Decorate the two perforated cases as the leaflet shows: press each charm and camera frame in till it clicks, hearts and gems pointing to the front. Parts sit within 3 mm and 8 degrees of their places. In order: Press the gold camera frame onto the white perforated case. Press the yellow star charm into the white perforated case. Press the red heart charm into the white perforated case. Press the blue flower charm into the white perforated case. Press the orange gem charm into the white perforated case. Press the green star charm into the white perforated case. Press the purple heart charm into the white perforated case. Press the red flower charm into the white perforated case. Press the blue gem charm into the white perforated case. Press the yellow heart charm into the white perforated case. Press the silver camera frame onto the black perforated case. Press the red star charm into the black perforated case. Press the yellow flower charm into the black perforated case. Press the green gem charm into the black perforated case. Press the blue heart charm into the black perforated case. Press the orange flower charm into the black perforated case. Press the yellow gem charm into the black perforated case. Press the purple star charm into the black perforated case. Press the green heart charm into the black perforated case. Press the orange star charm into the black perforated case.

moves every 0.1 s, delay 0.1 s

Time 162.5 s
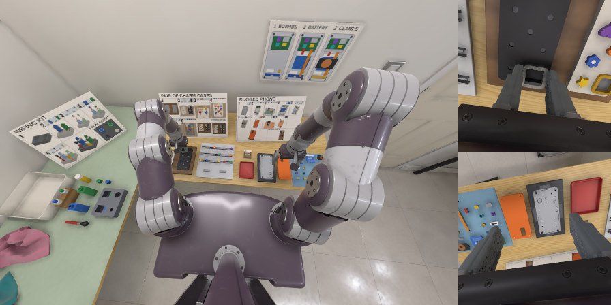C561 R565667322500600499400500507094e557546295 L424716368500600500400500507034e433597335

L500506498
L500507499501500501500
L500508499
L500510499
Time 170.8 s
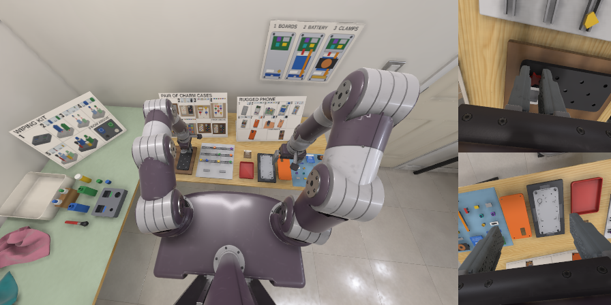C561 R565667322500600499400500507094e557546295 L434716368500600500493500400017e440597336

hold
L499502499
L499505499
L499506500
L499507500
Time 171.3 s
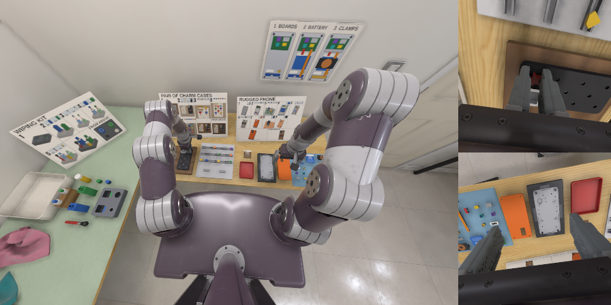C561 R565667322500600499400500507094e557546295 L434718368500600499493499400017e439598336

L500506499
L500507499
L500507499500501500500
L500507499
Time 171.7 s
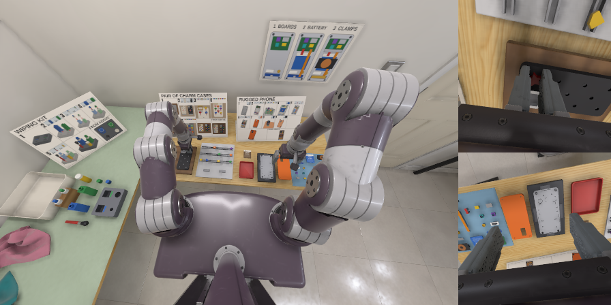C561 R564667322500600499400500507094e557546296 L433719369500600500493500400017e439600337

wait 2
L500503499
L500500499500500499510
L500500499500500499506
hold
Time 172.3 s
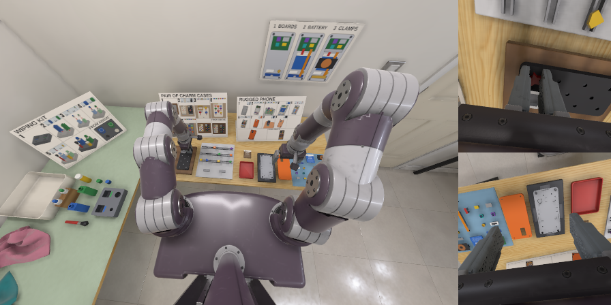C561 R565667322500600499400500507094e557546295 L434719368500600500492500400018e439600337

hold
L500497498
L500493499
L501490499500501500500
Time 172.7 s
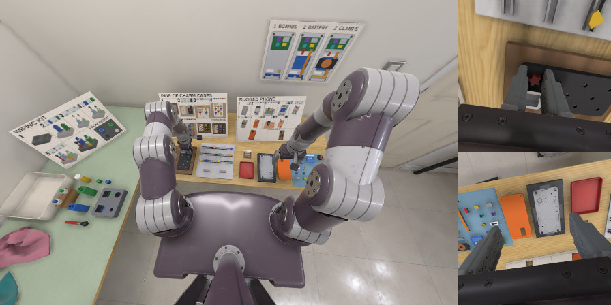C561 R565667322500600499400500507094e557546295 L434719368500600500492500400023e439600336

L503491498500508501500
L506493497500516501500
L510494496500519500500
L513495494500519500500
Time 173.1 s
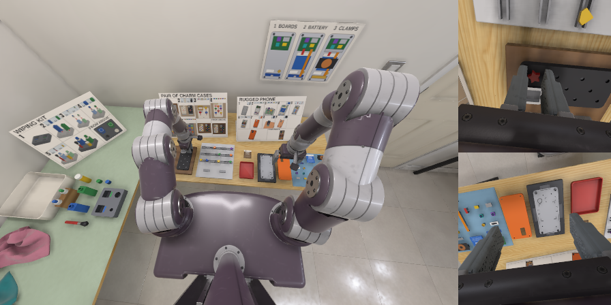C561 R565667322500600499400500507094e557546295 L435716367500600500480500402023e440596336

L515496493500519500500
L517496492500519500500
L518496491500519500500
L519497492500519500500
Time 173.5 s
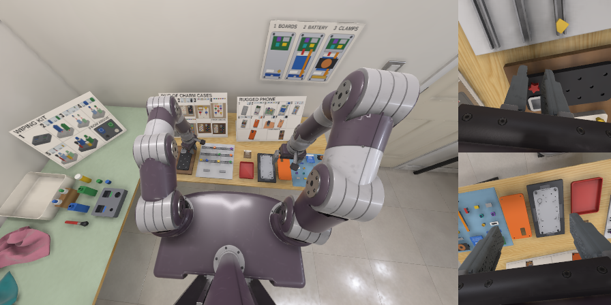C561 R565667322500600499400500507094e557546295 L441714365500600500452500412023e445593336

L518498492499519500500
L518498492499519500500
L518499492500518499500
L518499492500518499500
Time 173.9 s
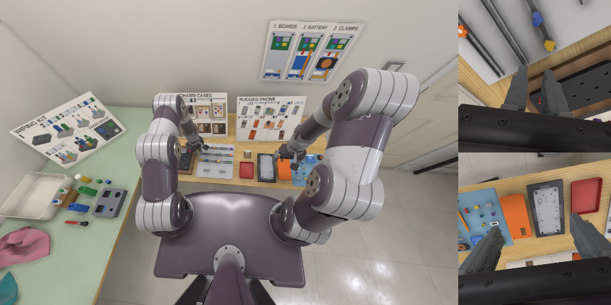C561 R565667322500600499400500507094e557546295 L449713361499600500429499430023e451591335

L518499492500519500500
L518499492500519500500
L519500492500519500500
L518500492500519500500
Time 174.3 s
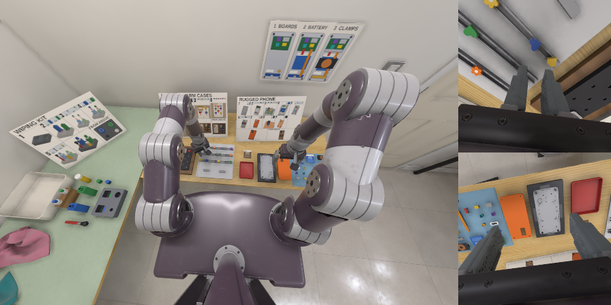C561 R565667322500600499400500507094e557546295 L457713358500600500412500453023e456590335

Re500500500 L518500492500519500500e514499502
L518501492500519500500
L518502491500519500500
L518502491500519499500
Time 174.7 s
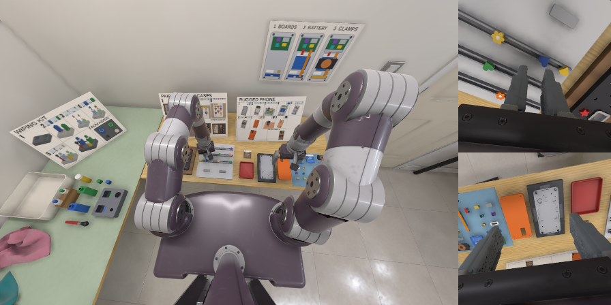C561 R564667322500600499400500507094e557546295 L465714355499600500402499481023e463590335

L517501492500518499500
L517502492500518500500
L517503492500519500500
L516504493500519500500
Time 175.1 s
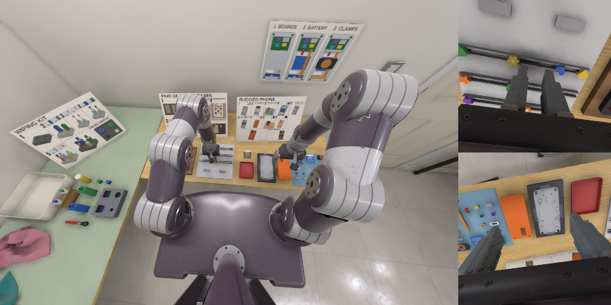C561 R564667322500600499400500507094e557546295 L473715352500600500400500510023e469591333

L513505494500519500500
L510505495500518500500
L506504496500515500500
L503503498500511500500
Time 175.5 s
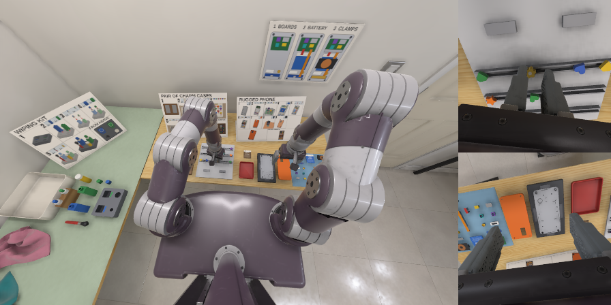C561 R564667322500600499400500507094e557546295 L479718350499600500407499538023e474593332

L501502499500506499500
L500501499
L500500499500500500500
hold
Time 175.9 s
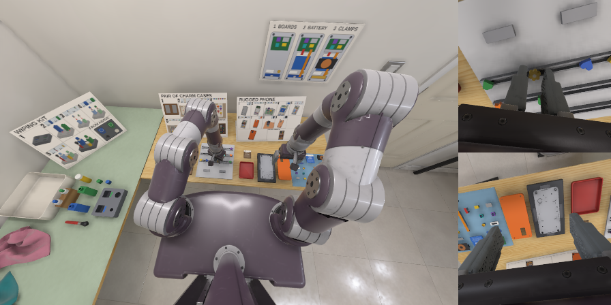C561 R564667322500600499400500507094e557546295 L480719349500600500412500548023e475594333

hold
L499499499
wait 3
L499499499
hold
hold
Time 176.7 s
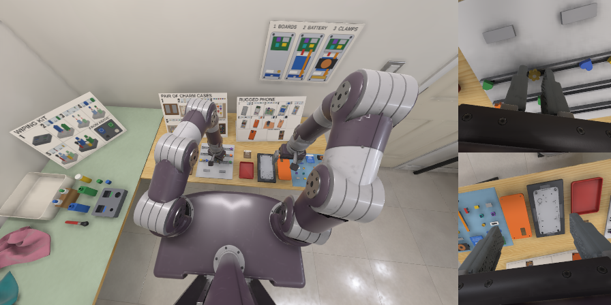C561 R564667322500600499400500507094e557546295 L480719349500600500412500547023e475594332

L499504499
L499509499
L499508500
L500504500
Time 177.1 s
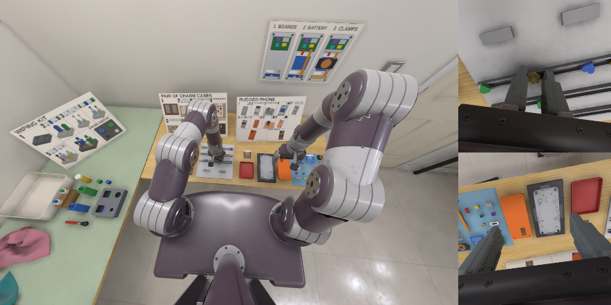C561 R564667322500600499400500507094e557546295 L480721349500600500412500547023e475596333

L500501499
hold
hold
L500499500500500500477
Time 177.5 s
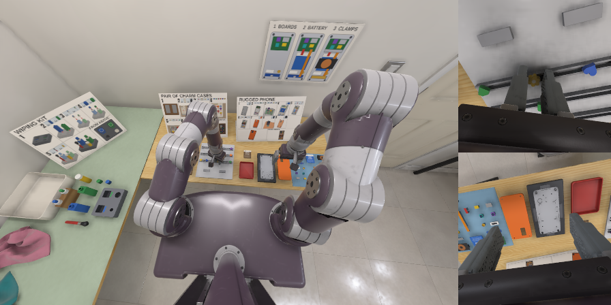C561 R564667322500600499400500507094e557546295 L480722349500600500412500547023e475597333

hold
hold
L499499499
L499498499
L499494499
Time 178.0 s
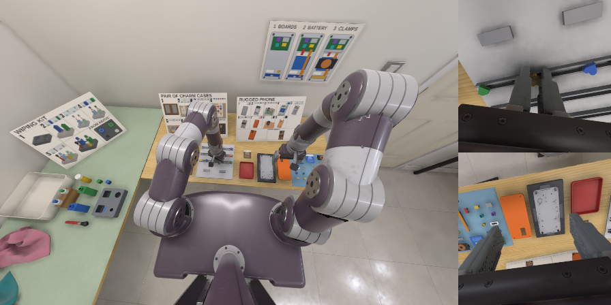C561 R564667322500600499400500507094e557546295 L480722349500600500412500547015e475597333

L498489499501499500500
L490487500500496500500
L480487502500493500500
L468488505500492500500
